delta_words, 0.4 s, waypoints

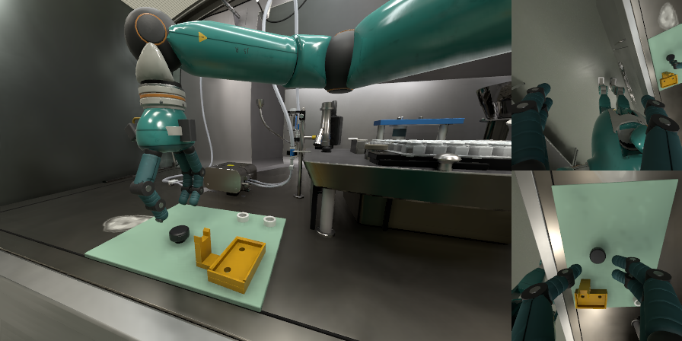R -132 111 266, 1 100 0, 29 -1 96, 43, tips 0 -31 146, 12 30 147, -12 30 147. L -338 -157 -22, 0 100 0, 71 0 71, 126, tips 0 75 145, 12 -74 147, -12 -74 147. Base. Head -45 12. Camera 1091, 0 21 98, 100 0 0

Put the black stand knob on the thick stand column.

R down 48 open 1t500500500i500500500m500500500 L right 0 B500500500
